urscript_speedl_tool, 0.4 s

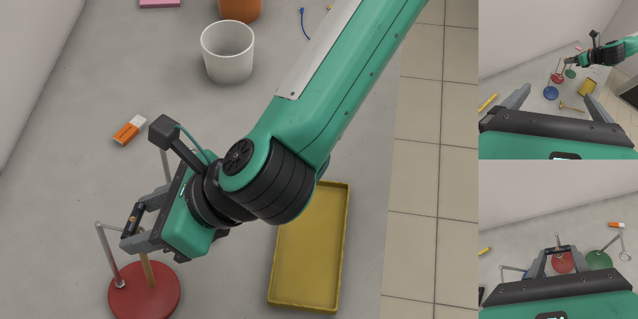R -142 696 440, -70 68 20, 27 0 96, 49. L -90 575 127, -29 48 83, 92 -11 38, 110. Camera 888, -3 80 61, 100 4 0

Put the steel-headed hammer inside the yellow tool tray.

speedl(in_tool([0.135, -0.003, -0.127, 0.00, 0.00, 0.00]), a=5) # right
rq_move(164) # right
speedl(in_tool([0.000, 0.000, 0.000, 0.00, 0.00, 0.00]), a=5) # left
rq_move(0) # left
